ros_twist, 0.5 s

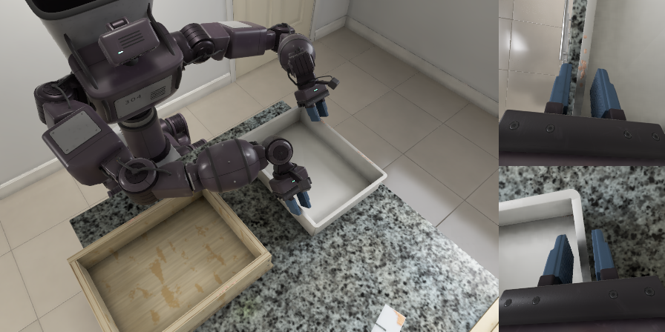R 813 146 86, 65 -2 -76, -2 -100 1, 26. L 600 430 87, 65 -2 -76, -3 -100 1, 26. Camera 1103 -248 915, -47 36 -81, 61 79 0

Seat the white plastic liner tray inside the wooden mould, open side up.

right_twist: {linear: {x: 0.001, y: 0.001, z: 0.000}, angular: {x: 0.00, y: 0.00, z: 0.00}}
right_gripper: {position: 0.000}
left_twist: {linear: {x: 0.000, y: 0.000, z: -0.001}, angular: {x: 0.00, y: 0.00, z: 0.00}}
left_gripper: {position: 0.000}
